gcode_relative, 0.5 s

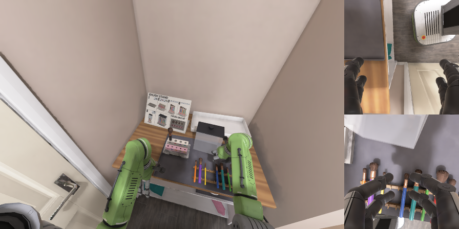R 520 -262 947, 25 6 -97, -2 -100 -6, 27, tips 19 -21 147, 18 22 146, -18 21 147, -18 -21 147. L 365 131 987, 3 -5 -100, -98 20 -4, 126, tips 18 74 147, 18 -74 147, -18 -74 147, -18 74 147. Base. Camera 118 5 1602, 78 5 -62, 6 -100 0

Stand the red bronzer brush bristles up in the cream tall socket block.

T1 G91 G1 X-44.8 Y-87.1 Z-48.8 A-2.4 B11.7 C-7.0 S27.2
T2 G91 G1 X0.1 Y-0.3 Z0.0
